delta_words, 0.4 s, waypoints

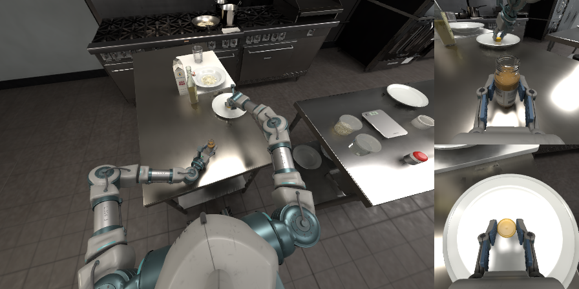R 88 720 789, -12 75 65, 99 3 15, 38. L -33 703 427, 44 22 87, 89 0 -45, 41. Base. Head -18 58. Camera 751, 0 85 53, 100 0 0

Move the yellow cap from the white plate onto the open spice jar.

R left 3 up 19 near 3 tipaway 0 close 11 L left 3 up 16 close 12
